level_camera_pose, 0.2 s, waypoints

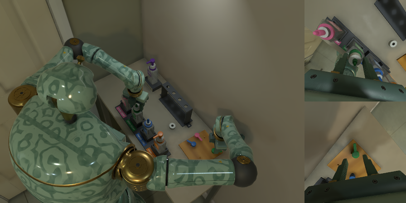R 294 1137 531, 1 100 1, 0 1 -100, 43. L -81 1058 707, 0 100 0, 90 0 -44, 43. Base. Camera 2025, 0 82 57, 100 1 0
R574784383501600501500501400043 L480764427500600500590500456043 B500500500

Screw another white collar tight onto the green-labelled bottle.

R574784383500600501499501400043 L480764427500600500593500464020
